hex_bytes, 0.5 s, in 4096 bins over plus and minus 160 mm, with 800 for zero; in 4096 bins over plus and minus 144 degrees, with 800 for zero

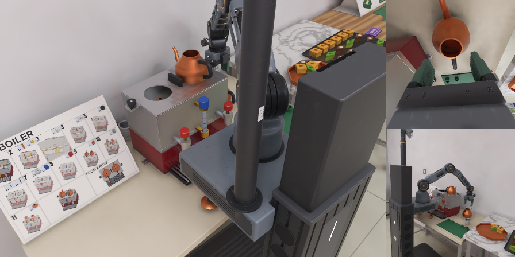R 70 711 1243, 0 100 0, 74 0 67, 76. Base. Camera 1604, -3 63 77, 100 5 0

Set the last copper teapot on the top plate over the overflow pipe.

7FE80597B800800800306800800800
